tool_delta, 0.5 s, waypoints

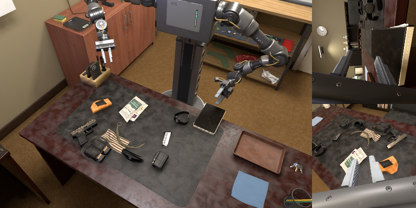R -270 860 1112, 21 57 -79, -97 0 -26, 24. L 377 1051 993, -62 17 -77, 28 96 -1, 51. Base. Camera 1890, 0 74 67, 100 -1 0

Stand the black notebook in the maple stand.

R500500500500501499500 L514538462519481474500 B500500500
